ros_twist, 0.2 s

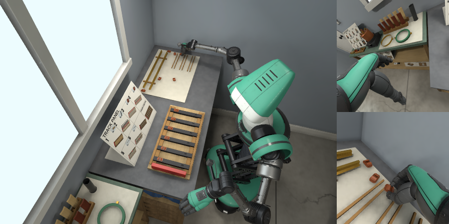R 337 -870 828, 22 -13 -97, -3 -99 12, 6, tips 15 32 125, 15 62 126, 6 43 74, -10 40 66, -21 39 60. L 515 386 1026, 1 -1 -100, -99 -17 -1, 96, tips 15 12 123, 21 -106 124, 4 -106 125, -13 -107 122, -28 -104 102. Base. Camera 662 646 2046, -8 -60 -80, -99 14 0

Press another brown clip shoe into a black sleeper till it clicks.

right_twist: {linear: {x: 0.000, y: 0.001, z: 0.028}, angular: {x: 0.00, y: 0.00, z: 0.00}}
right_gripper: {position: 0.000}
right_thumb: {thumb_x: 0.005, thumb_y: 0.015, thumb_z: -0.008}
right_index: {index_x: 0.005, index_y: -0.022, index_z: -0.004}
right_middle: {middle_x: 0.000, middle_y: 0.000, middle_z: -0.015}
right_ring: {ring_x: 0.000, ring_y: -0.001, ring_z: -0.013}
right_little: {little_x: -0.002, little_y: 0.000, little_z: -0.007}
left_twist: {linear: {x: 0.000, y: 0.000, z: 0.000}, angular: {x: 0.00, y: 0.00, z: 0.00}}
left_gripper: {position: 0.096}
left_thumb: {thumb_x: 0.000, thumb_y: 0.000, thumb_z: 0.000}
left_index: {index_x: 0.000, index_y: 0.000, index_z: 0.000}
left_middle: {middle_x: 0.000, middle_y: 0.000, middle_z: 0.000}
left_ring: {ring_x: 0.000, ring_y: 0.000, ring_z: 0.000}
left_little: {little_x: 0.000, little_y: 0.000, little_z: 0.000}
cmd_vel: {linear: {x: 0.000, y: 0.000}, angular: {z: 0.00}}
